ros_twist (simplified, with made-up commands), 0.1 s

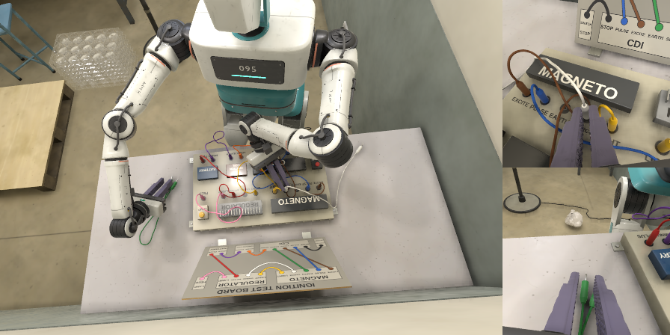R 409 -307 46, -76 4 -64, 5 100 0, 21. L 364 135 63, 50 48 -72, 70 -72 1, 9. Base. Camera 666 150 1017, -34 -14 -93, -16 98 -9

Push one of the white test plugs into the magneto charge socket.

right_twist: {linear: {x: 0.000, y: 0.000, z: 0.000}, angular: {x: 0.00, y: 0.00, z: 0.00}}
right_gripper: {position: 0.021}
left_twist: {linear: {x: -0.010, y: -0.004, z: -0.080}, angular: {x: -0.01, y: 0.05, z: 0.01}}
left_gripper: {position: 0.000}
cmd_vel: {linear: {x: 0.000, y: 0.000}, angular: {z: 0.00}}
